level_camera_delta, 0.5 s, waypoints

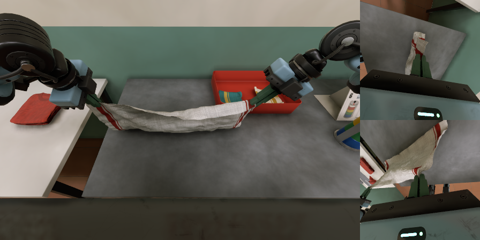R 238 309 314, -48 88 4, 85 48 -24, 2. L -259 303 306, -1 94 33, 0 -33 94, 2. Base. Head 0 52. Camera 560, 0 79 62, 100 0 0

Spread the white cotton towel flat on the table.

R499549444502491494498 L500549445492500500503 B500500500
